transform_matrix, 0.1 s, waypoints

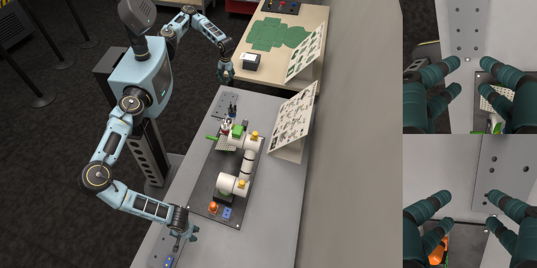R 311 -528 878, 0 2 -100, -100 3 0, 40, tips 19 -28 131, 19 28 131, -19 28 131, -19 -28 131. L 350 329 1014, 0 0 -100, 99 -16 0, 21, tips 18 19 131, 19 -18 131, -19 -18 131, -19 18 131. Base. Camera 486 -736 1896, -17 58 -80, 98 21 -6
right matrix: -0.034 -0.999 0.000 0.311 -0.999 0.034 0.016 -0.528 -0.016 0.001 -1.000 0.878; gripper: 0.040; thumb: 0.019 -0.028 0.131; index: 0.019 0.028 0.131; middle: -0.019 0.028 0.131; ring: -0.019 -0.028 0.131
left matrix: 0.165 0.986 0.005 0.350 0.986 -0.165 0.004 0.329 0.005 0.004 -1.000 1.014; gripper: 0.021; thumb: 0.018 0.019 0.131; index: 0.019 -0.018 0.131; middle: -0.019 -0.018 0.131; ring: -0.019 0.018 0.131
base: 0.000 0.000 0.000

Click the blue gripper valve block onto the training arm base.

right matrix: -0.059 -0.998 -0.003 0.276 -0.998 0.059 0.009 -0.584 -0.009 0.003 -1.000 0.862; gripper: 0.039
left matrix: 0.166 0.986 -0.001 0.350 0.986 -0.166 0.003 0.330 0.003 -0.001 -1.000 1.014; thumb: 0.018 0.018 0.131; index: 0.019 -0.019 0.131
